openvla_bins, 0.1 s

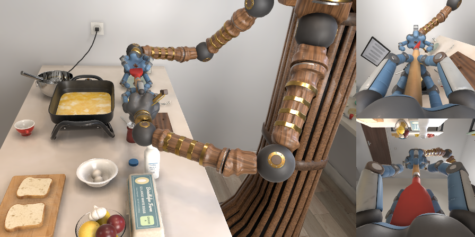R -176 -180 1388, 15 55 -82, 76 -60 -26, 93, tips 0 -56 179, 57 0 179, 0 56 179, -57 0 179. L -153 -109 1282, -16 -56 81, 98 -2 18, 21, tips 0 20 178, 20 0 179, 0 -20 178, -20 0 178. Base. Camera 844, 8 -87 -49

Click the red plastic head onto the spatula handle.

129 130 125 128 128 128 107 128 129 128 128 128 128 128 127 128 129 128 128 128 128 128 128 128 128 8 128 128 128 128 128 128 128 128 128 128 128 128 128 128 128
